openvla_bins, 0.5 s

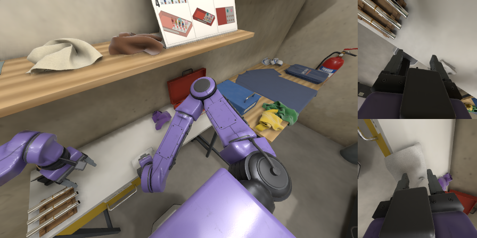R -155 205 569, -38 8 92, -41 -91 -9, 50. L -373 212 463, 1 67 74, 41 -68 61, 74. Base. Head -38 48. Camera 617, 0 -67 -74

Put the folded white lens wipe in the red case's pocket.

139 151 125 155 106 132 124 125 133 124 128 124 123 200 128 128 128 128 128
